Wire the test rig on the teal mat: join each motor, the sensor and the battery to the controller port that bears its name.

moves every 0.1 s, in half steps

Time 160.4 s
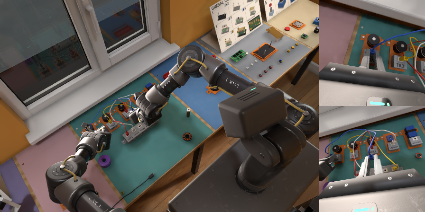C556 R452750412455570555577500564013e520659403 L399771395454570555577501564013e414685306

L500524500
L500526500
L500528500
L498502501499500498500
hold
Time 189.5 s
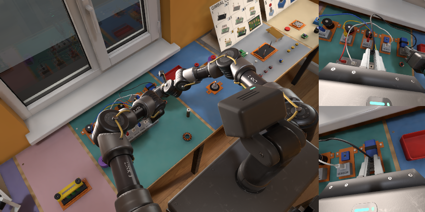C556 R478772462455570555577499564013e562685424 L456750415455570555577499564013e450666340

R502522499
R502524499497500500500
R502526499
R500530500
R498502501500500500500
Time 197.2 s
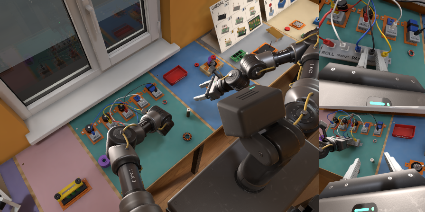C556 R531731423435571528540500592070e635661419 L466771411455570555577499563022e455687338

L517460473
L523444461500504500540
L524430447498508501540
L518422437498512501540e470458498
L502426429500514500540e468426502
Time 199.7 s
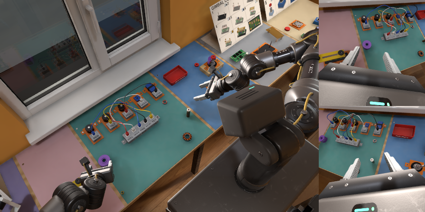C556 R531731423435571528540500592070e635661419 L427731337484571569598500522070e394663243

hold
hold
hold
hold
hold
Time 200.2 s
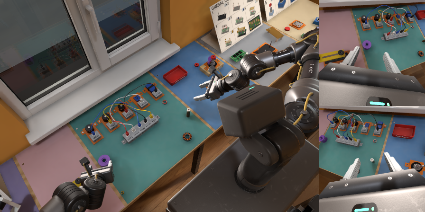C556 R531731423435571528540500592070e635661419 L427731337484571569598500522070e394664243

done
